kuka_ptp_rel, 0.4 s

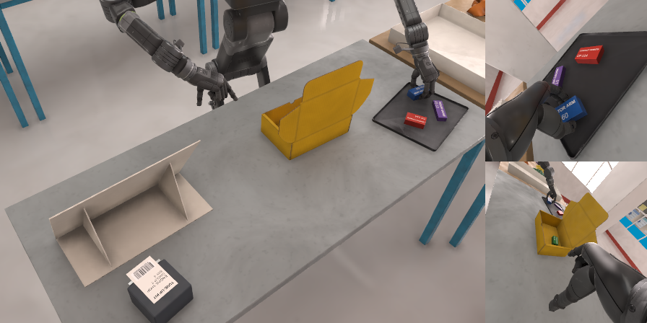R joints 37 80 -45 100 122 -56 -64, 402 -342 193, 8 16 -98, 41 89 18, 72, tips 15 -12 123, 16 106 124, 6 44 74, -10 40 67, -21 39 60. L joints 29 67 -52 84 52 -34 30, 472 464 21, 1 0 -100, -100 -7 -1, 35, tips 15 -22 124, 24 -71 125, 7 -72 125, -10 -40 62, -21 -40 55. Torso joints 393. Base. Camera 1461 -743 1117, -62 29 -73, 41 91 1

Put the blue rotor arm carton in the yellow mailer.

R: GRIP(71.2)
L: PTP_REL {A1 0.83, A2 1.86, A3 0.64, A4 2.56, A5 1.14, A6 -1.99, A7 0.17}
L: GRIP(19.8)
L: SET_ring({ring_x 0.1, ring_y -0.9, ring_z -3.5})
L: SET_little({little_x -0.7, little_y -0.6, little_z -2.9})
